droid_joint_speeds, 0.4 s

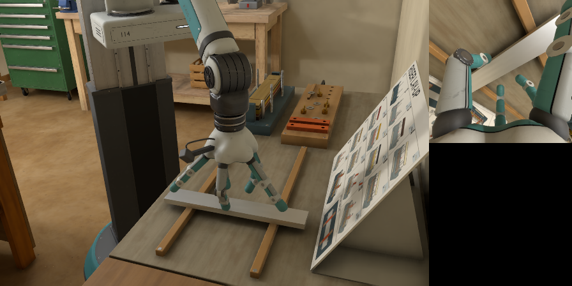R joints 0 66 65 0 49 -134, 732 -5 21, 0 0 -100, -69 72 0, 64, tips 0 -40 147, 113 -37 129, 24 32 147, -24 32 147, -111 -36 131. Torso joints 815. Camera 1382 -328 491, -82 37 -44, 43 90 -5

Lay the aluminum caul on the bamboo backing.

[0.00, 0.02, 0.00, 0.00, -0.02, 0.00, 0.62, 0.000, 0.006, -0.001, -0.003, 0.002, 0.001, -0.005, -0.004, -0.001, 0.005, -0.004, -0.001, 0.003, 0.002, 0.000, 0.000]
